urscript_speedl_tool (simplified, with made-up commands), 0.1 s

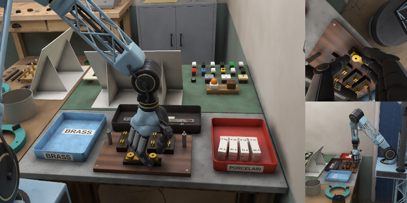R -39 636 768, 0 100 1, -84 0 -54, 33, tips 0 -29 176, 30 27 178, 0 27 178, -30 27 178. Camera 686, -3 50 87, 100 6 0

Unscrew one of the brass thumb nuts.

speedl(in_tool([0.000, 0.001, 0.006, 0.01, -0.03, 1.43]), a=5)
rq_move(199)
set_thumb([0.000, 0.000, 0.000])
set_index([0.000, 0.000, 0.000])
set_middle([0.000, 0.000, 0.000])
set_ring([0.000, 0.000, 0.000])
